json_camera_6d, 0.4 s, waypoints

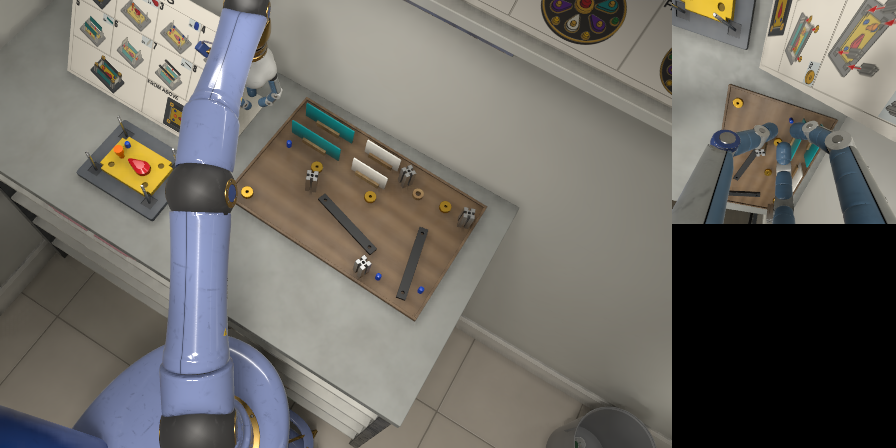R -160 -244 1230, -8 39 92, 70 -64 33, 17, tips 0 -17 146, 14 8 147, -14 8 146. Base. Camera 2079, 7 -40 -91
{"arm": {"position": [-0.160, -0.244, 1.230], "rotation": [-0.712, -0.666, 0.221, 0.698, -0.638, 0.326], "gripper": 0.017, "thumb": [0.000, -0.017, 0.146], "index": [0.014, 0.008, 0.147], "middle": [-0.014, 0.008, 0.146]}, "base": [0.000, 0.000, 0.000]}

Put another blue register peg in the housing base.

{"arm": {"position": [-0.098, -0.240, 1.254], "rotation": [-0.780, -0.601, 0.173, 0.622, -0.713, 0.325], "gripper": 0.016, "thumb": [0.000, -0.017, 0.146], "index": [0.014, 0.008, 0.147], "middle": [-0.013, 0.007, 0.146]}, "base": [0.000, 0.000, 0.001]}
